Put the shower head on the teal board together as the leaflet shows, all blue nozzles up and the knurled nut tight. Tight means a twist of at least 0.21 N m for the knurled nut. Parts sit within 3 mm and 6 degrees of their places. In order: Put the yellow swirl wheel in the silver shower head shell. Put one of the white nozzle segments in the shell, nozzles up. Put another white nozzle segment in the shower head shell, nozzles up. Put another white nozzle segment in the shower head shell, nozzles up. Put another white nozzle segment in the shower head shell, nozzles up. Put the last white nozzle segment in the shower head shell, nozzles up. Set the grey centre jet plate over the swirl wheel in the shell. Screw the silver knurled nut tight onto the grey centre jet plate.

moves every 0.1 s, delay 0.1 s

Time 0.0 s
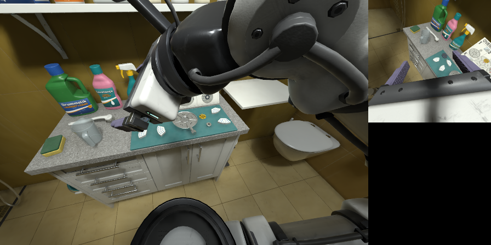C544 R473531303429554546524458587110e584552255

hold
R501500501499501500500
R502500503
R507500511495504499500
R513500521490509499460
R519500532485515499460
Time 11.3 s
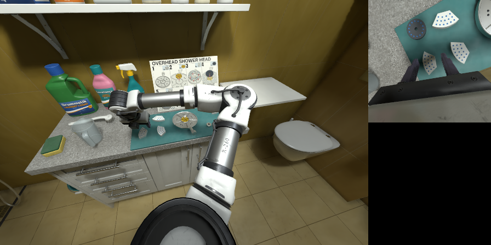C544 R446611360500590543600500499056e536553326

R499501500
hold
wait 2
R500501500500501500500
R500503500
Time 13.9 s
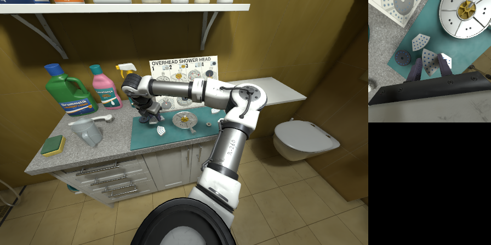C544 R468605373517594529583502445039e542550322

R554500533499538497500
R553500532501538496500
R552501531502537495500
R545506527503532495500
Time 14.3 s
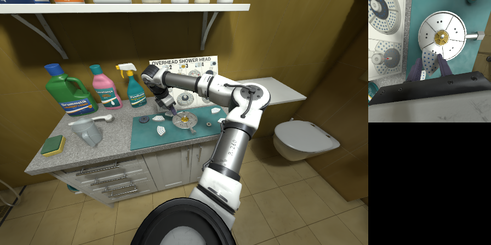C544 R489606385532593515544499410039e543550322

R536512522503526495500
R522513514503516496500
R510510507501507498500
R502505502501502499500
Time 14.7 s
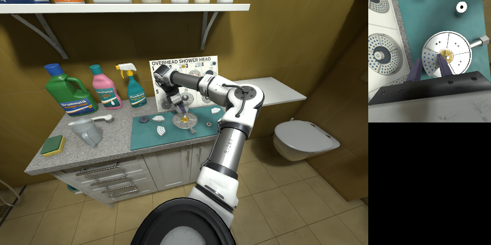C544 R500610392540591508520500402039e541552323

hold
hold
R500500500
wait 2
R500501500499499500500
R500502500
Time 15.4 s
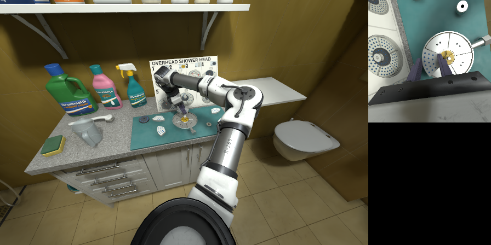C544 R500611392540591508520500402039e541552323

R500505501
R500508501
R500510500
R500509500
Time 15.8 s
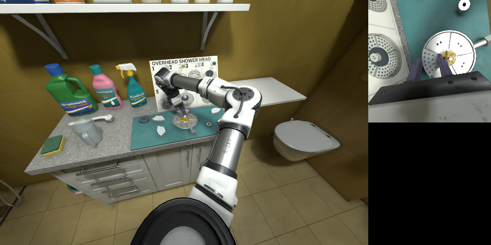C544 R500613392540591508520500402039e541553324

R500506500
R500504500
hold
hold
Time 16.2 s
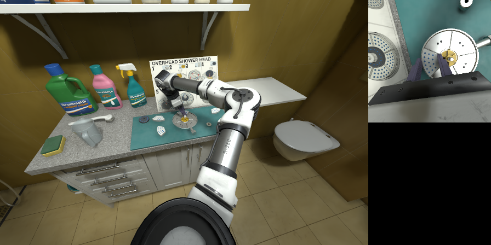C544 R500615392540591508520500402039e541554324

hold
R500500500500500500510
R500500500500500500505
hold
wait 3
